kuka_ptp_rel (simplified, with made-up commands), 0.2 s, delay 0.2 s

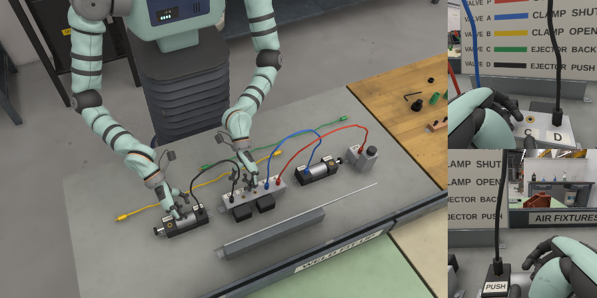R joints 20 25 -21 88 34 -42 75, 559 -161 54, 26 65 -72, 93 -38 0, 14, tips 15 21 90, 14 59 91, 6 36 59. L joints 31 11 -43 83 -1 -61 126, 550 4 53, 38 -56 -74, -84 -55 -2, 15, tips 14 -20 91, 15 -58 92, 6 -37 58. Torso joints 246. Base. Camera 1047 -221 969, -57 20 -80, 37 93 -2

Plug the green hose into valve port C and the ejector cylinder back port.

R: PTP_REL {A1 -0.52, A2 0.30, A3 -0.89, A4 4.60, A5 -1.62, A6 -8.72, A7 1.25}
R: GRIP(14.0)
L: PTP_REL {A1 -1.78, A2 3.67, A3 0.74, A4 6.95, A5 6.08, A6 -8.95, A7 -5.43}
L: GRIP(13.9)
L: SET_middle({middle_x 0.8, middle_y 0.9, middle_z 0.8})
